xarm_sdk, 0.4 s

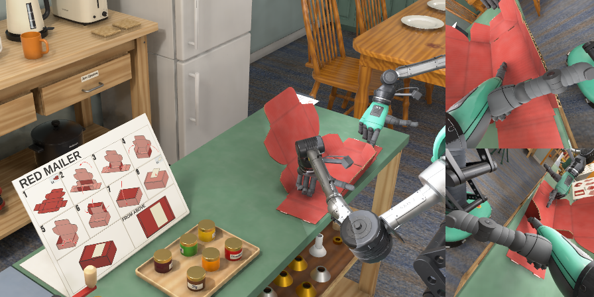R 442 -236 836, 0 -12 -99, -6 99 -12, 72, tips 122 2 32, 28 144 95, 6 34 82, -9 30 78, -19 32 72. L 462 150 809, -6 23 -97, -28 93 24, 80, tips 122 -1 32, 30 -157 73, 5 -35 80, -8 -30 78, -19 -32 72. Base. Camera -159 1433 1805, 51 -70 -50, -80 -60 1
right.set_servo_cartesian([442.2, -235.7, 836.4, -173.1, -0.3, -176.7])
right.set_gripper_position(637)
right.move_thumb(122.3, 2.1, 32.5)
right.move_index(27.5, 144.3, 95.3)
right.move_middle(5.9, 33.8, 82.2)
right.move_ring(-9.0, 30.4, 78.1)
right.move_little(-19.0, 32.1, 72.5)
left.set_servo_cartesian([461.8, 150.3, 809.1, 166.3, 0.7, -163.2])
left.set_gripper_position(708)
left.move_thumb(122.0, -0.9, 31.5)
left.move_index(29.6, -157.2, 73.3)
left.move_middle(4.9, -34.6, 80.0)
left.move_ring(-8.4, -30.2, 77.8)
left.move_little(-18.6, -32.4, 72.3)
base.move(0.0, 0.0, 0.0)

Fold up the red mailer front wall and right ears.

right.set_servo_cartesian([457.7, -205.8, 837.9, -171.6, -0.3, -173.8])
right.set_gripper_position(626)
right.move_thumb(122.2, 0.6, 31.6)
right.move_index(22.4, 141.0, 100.1)
right.move_ring(-9.7, 30.3, 77.9)
right.move_little(-18.1, 32.3, 72.5)
left.set_servo_cartesian([456.3, 154.4, 793.1, 161.8, -0.2, -164.0])
left.set_gripper_position(675)
left.move_thumb(121.9, -0.3, 31.2)
left.move_index(32.7, -151.2, 86.2)
left.move_middle(6.0, -33.4, 86.3)
left.move_ring(-8.6, -30.1, 77.6)
left.move_little(-17.3, -32.6, 72.3)
base.move(-0.1, 0.0, 0.0)
